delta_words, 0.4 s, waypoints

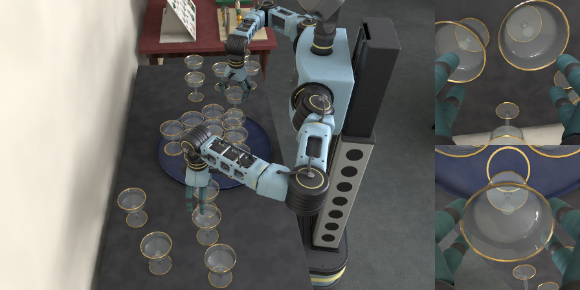R 61 938 1286, -1 100 1, -89 -1 45, 70, tips 19 -42 131, 19 44 131, -19 43 131, -19 -44 131. L -63 917 752, 0 100 1, -16 1 -99, 90, tips 18 53 131, 19 -53 132, -19 -53 132, -19 53 131. Base. Camera 1080, -1 69 73, 100 1 0

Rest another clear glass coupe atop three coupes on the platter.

R near 1 tipaway 0 close 14t500510500i500483499m500483499r500517499 L right 59 down 18 near 177 cw 5 open 1t500500500i500501500m500500500r500499501 B500500500
